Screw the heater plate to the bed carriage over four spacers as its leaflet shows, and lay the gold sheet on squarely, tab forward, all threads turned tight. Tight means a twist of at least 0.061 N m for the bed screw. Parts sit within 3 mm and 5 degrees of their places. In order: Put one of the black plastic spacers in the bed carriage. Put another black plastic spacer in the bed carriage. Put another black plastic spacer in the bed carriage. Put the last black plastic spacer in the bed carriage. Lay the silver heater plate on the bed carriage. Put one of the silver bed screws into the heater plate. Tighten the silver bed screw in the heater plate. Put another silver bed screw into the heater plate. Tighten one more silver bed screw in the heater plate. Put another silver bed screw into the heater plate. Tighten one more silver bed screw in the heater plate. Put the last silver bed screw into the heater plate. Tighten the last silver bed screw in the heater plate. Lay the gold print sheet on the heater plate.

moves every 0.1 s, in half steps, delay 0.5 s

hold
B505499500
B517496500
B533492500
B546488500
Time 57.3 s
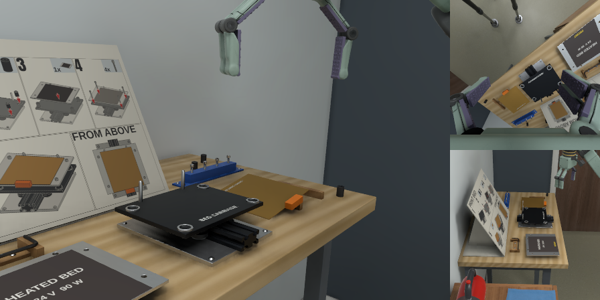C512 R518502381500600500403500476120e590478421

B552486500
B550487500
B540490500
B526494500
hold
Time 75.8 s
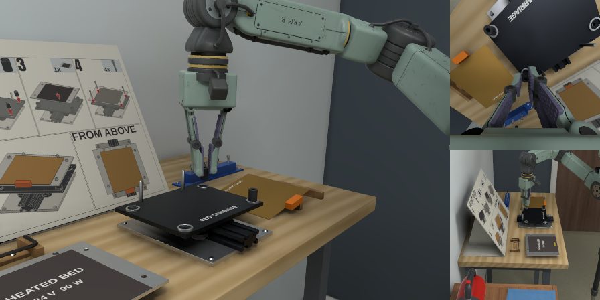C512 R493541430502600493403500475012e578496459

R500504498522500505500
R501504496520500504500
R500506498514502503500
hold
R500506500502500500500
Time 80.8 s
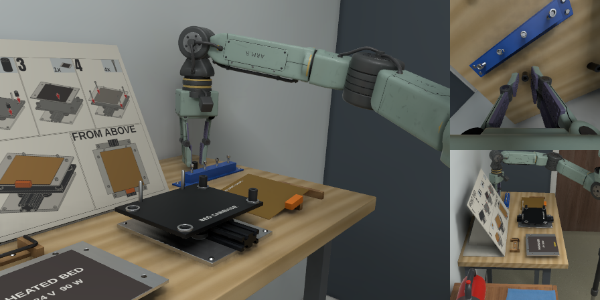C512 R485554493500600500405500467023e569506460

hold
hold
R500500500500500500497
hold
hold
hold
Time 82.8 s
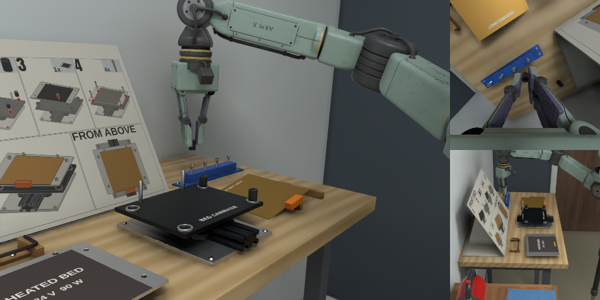C512 R485537466500600501406500465012e573496458

R476494395498498500500
R473496398498498500500
R470500400
R467502397498498500500
R466502401
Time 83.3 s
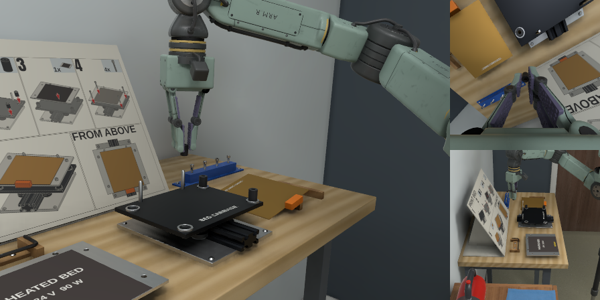C512 R482534441500600500407500464012e568492456

R467504405500498502500
R473512418500498502500
R482526449
R494536482
R500526498
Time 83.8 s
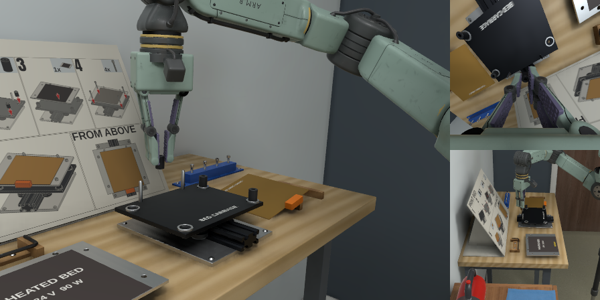C512 R475534414500600500407500462012e554489450

hold
R500500500
hold
hold
hold
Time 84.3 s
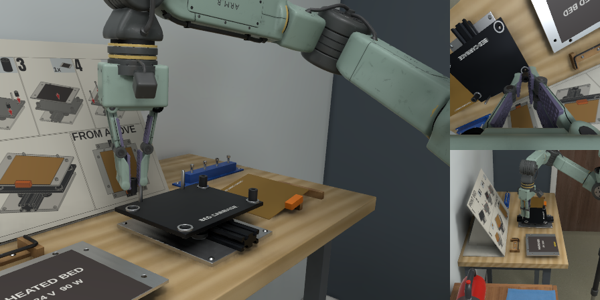C512 R470540400500600500408500462012e547490447

hold
R499512504487500495500
R499522506474500488500
R499520506479500491500
R500512502491500496500
R500506500
R499504504
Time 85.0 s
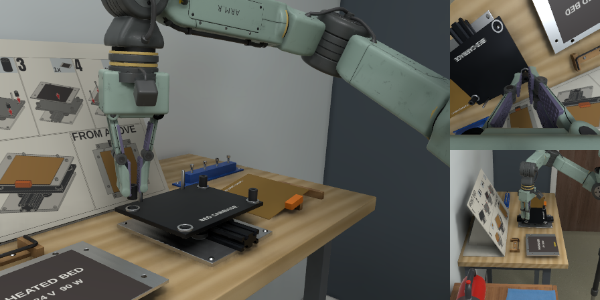C512 R470540400501600496408499461012e547492448

R500502502509500504500
R500502498519500508500
R500504498521500509500
R500504498515500505500
R500504500
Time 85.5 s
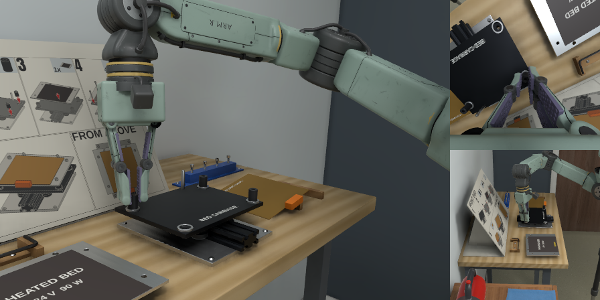C512 R470544401505599487408500461012e546497450

hold
hold
R500500500
hold
hold
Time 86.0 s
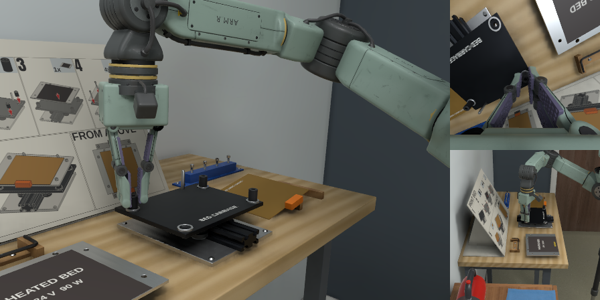C512 R470544400500600499408500461012e546492448

hold
R500500500500500500511
hold
hold
hold
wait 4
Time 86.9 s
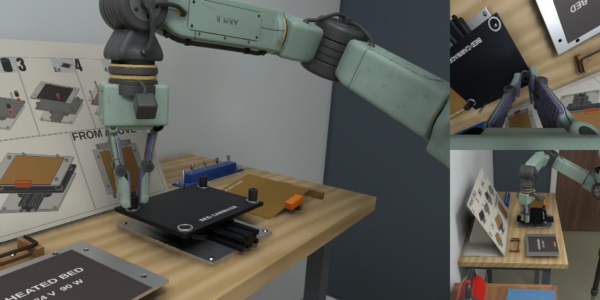C512 R470544400500600499408500461020e546492448

R501474504500500500507
R503452513
R517454547500496500500
R529476582500494500500
R537492602500494502500
R537500604497494505500
R537502604494494509500
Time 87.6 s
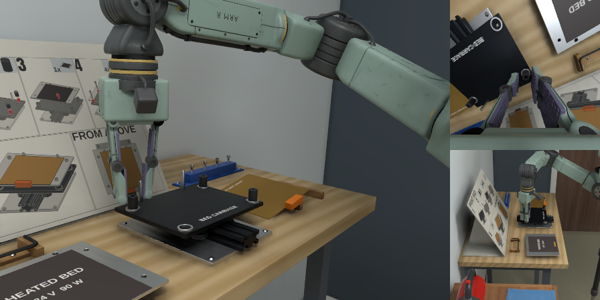C512 R470539401500600499408500461029e547490448

R537502602494494511500
R537500606493492513500
R535500606493492513500
R522504605493492513500
R504506607493494513500
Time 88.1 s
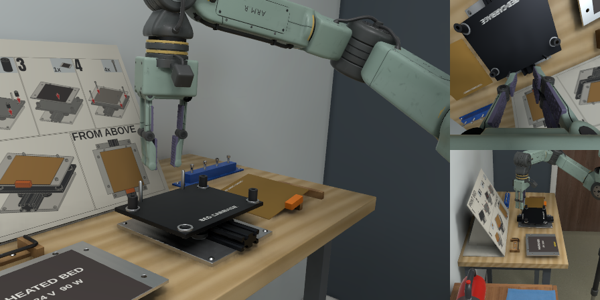C512 R480536429495600496411494456030e565494456

R476512603494494511500
R452514592496494509500
R428518579501494506500
R414520565502494502500
R406520558504496501500
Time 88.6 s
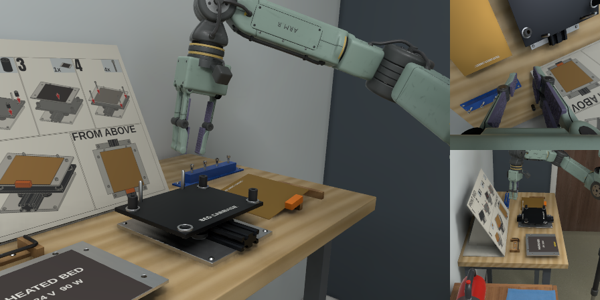C512 R486536454484598489415481451030e581504461

R411520551504496501500
R433522535
R458526515
R478518506
hold
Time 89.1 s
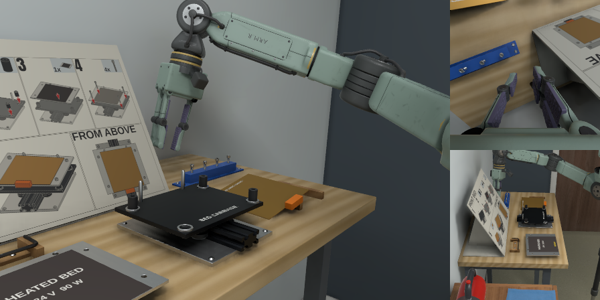C512 R468541475481597485419476447030e563507459

hold
hold
hold
hold
hold
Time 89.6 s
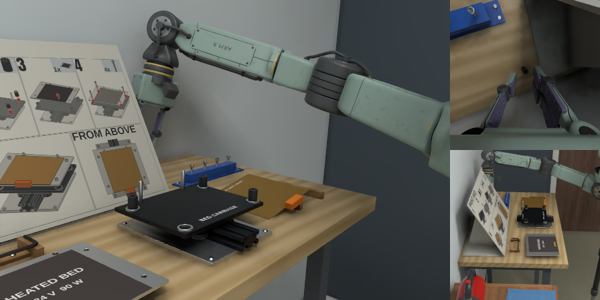C512 R458546480481597486419476446030e551508455

R499518496500500500494
R500536492
R498544491
R495536495
R495522495
hold
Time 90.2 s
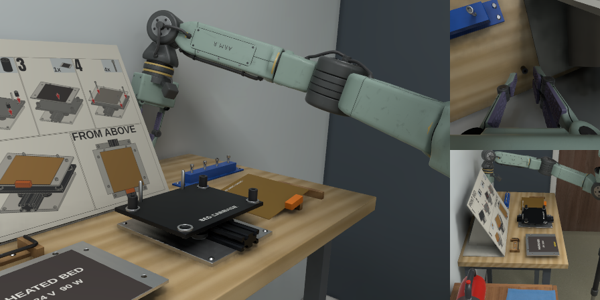C512 R458547479480597486419476446029e551509455

R500500500
R500500502500500500485
hold
hold
hold
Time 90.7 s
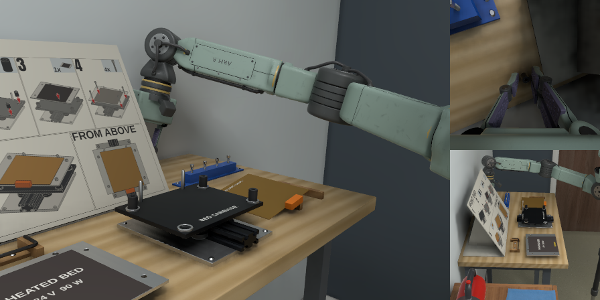C512 R457554478481597486419476446024e552513456

hold
hold
hold
hold
R500470498
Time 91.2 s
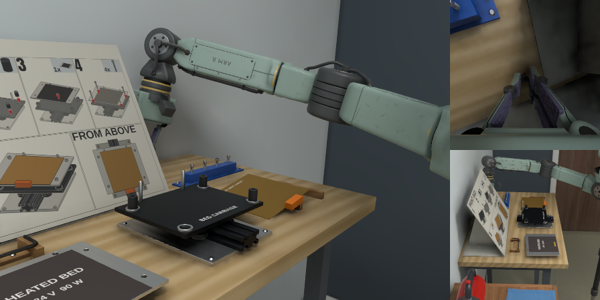C512 R457554478481597486419476446012e552513456

R505442497
R528428485500506500500
R555436473497514497500
R581452464495520497500
R594472455495524497500
R599484448495526493500
R597484439498528489500
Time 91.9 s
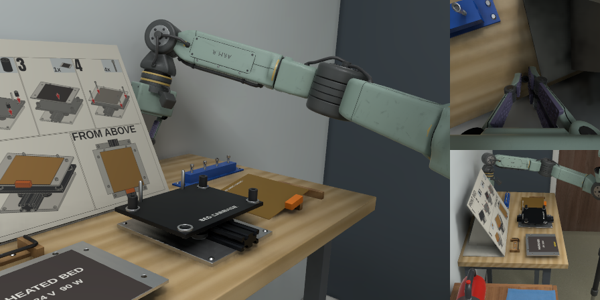C512 R458546477480597486419476446012e554508456

R583486428499530485500
R569488415499534484500
R550492402501536484500
R531494394501536484500
R512498388501534484500
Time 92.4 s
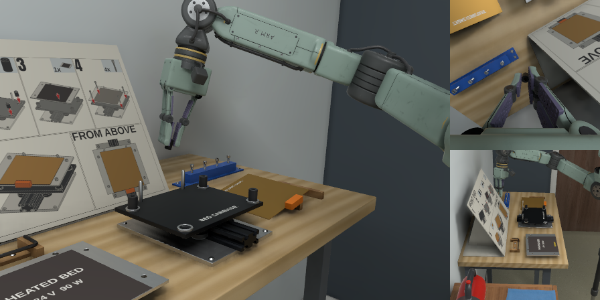C512 R480537466481598488409478464012e579504461

R499500389503534486500
R494502386505534487500
R493500390504534489500e441466481
R493500388502534492500e435486486
R491500388500534498500e440490485
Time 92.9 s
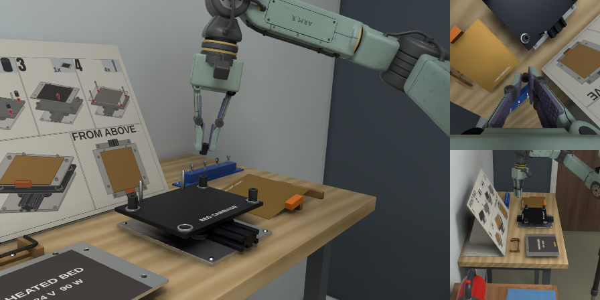C512 R494534442491599495401491494012e585494459

R492500386500534500500e434498484
R491500388498534500500e430498481
R492506396498532500500e428510483
R495514411498528502500e437508480
R496528442498518502500
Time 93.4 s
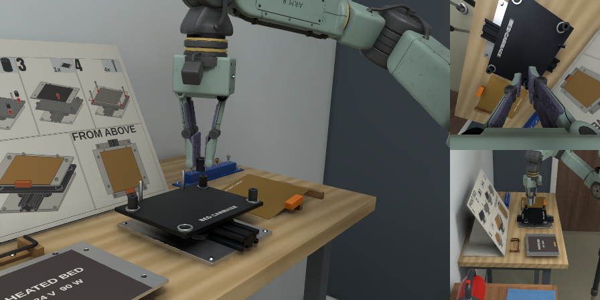C512 R492534412500600501403500525012e569486454

R499538477
R500530498
hold
R500500502500500500500
hold
